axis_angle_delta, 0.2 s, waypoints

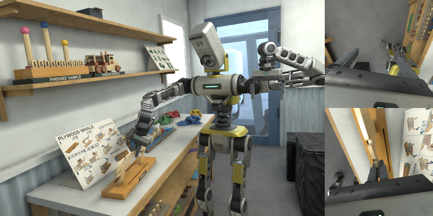R 587 -199 151, 8 -37 -92, 29 -88 38, 6. L 248 329 390, 0 0 -100, 0 -100 0, 110. Base. Camera 1287 556 553, -77 -61 -18, -61 79 -9

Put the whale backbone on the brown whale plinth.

right position: 0.1 -0.2 -0.6; rotation: 0.91 0.42 0.00 4.4; gripper: 0.0
left position: 0.2 0.0 0.0; rotation: 0.22 0.98 0.00 0.1
base: 0.0 0.0 0.0
